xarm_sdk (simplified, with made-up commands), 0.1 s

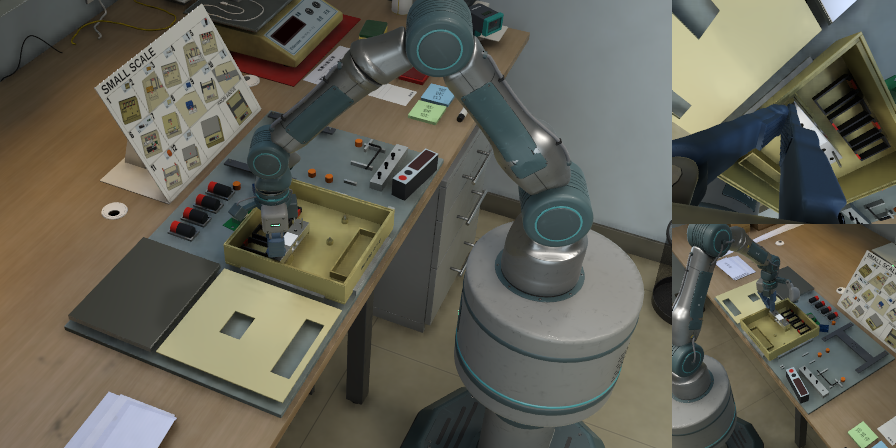R 511 196 76, -1 -1 -100, 56 -83 0, 0. Base. Camera -149 1273 1259, 33 -67 -66, -89 -45 1
arm.set_servo_cartesian([511.3, 196.0, 76.3, 179.9, 0.6, 34.0])
arm.set_gripper_position(0)
base.move(0.0, 0.0, 0.0)

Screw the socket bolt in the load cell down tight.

arm.set_servo_cartesian([511.4, 195.0, 80.6, 180.3, 0.1, 45.0])
base.move(-0.1, -0.1, 0.0)
